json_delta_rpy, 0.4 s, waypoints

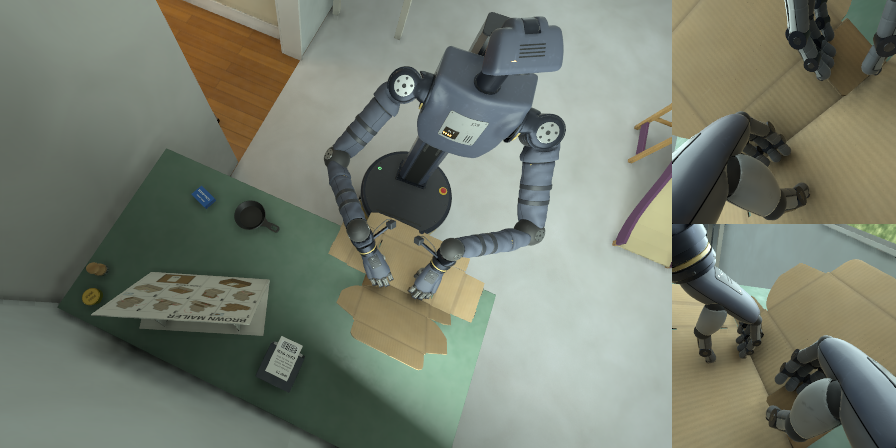R 606 -60 853, -3 34 -94, 74 64 21, 26, tips 15 26 124, 21 67 126, 4 67 125, -13 67 121, -28 70 109. L 594 61 802, 2 -1 -100, -99 17 -2, 37, tips 23 -22 124, 21 -74 125, 4 -74 125, -13 -75 121, -27 -77 110. Base. Camera 835 -223 1981, -28 -5 -96, -35 94 5

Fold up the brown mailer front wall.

{"right": {"position": {"x": 27.5, "y": -34.0, "z": -1.6}, "rotation": {"roll": -0.3, "pitch": 0.1, "yaw": -3.3}, "thumb": {"thumb_x": 0.1, "thumb_y": -0.2, "thumb_z": 0.3}, "index": {"index_x": 0.1, "index_y": 0.5, "index_z": -0.1}, "middle": {"middle_x": 0.5, "middle_y": 0.3, "middle_z": 0.1}, "ring": {"ring_x": -0.1, "ring_y": 1.1, "ring_z": 0.2}, "little": {"little_x": 0.0, "little_y": -0.6, "little_z": 0.1}}, "left": {"position": {"x": 33.3, "y": -29.1, "z": -16.8}, "rotation": {"roll": 0.4, "pitch": -0.6, "yaw": -3.2}, "grip": 0.48, "thumb": {"thumb_x": -15.9, "thumb_y": 9.2, "thumb_z": 0.0}, "index": {"index_x": 0.0, "index_y": -0.4, "index_z": 0.1}, "middle": {"middle_x": 0.0, "middle_y": -0.1, "middle_z": 0.0}}, "base": {"forward": -27.5, "left": -0.8, "turn_left": 3.3}}
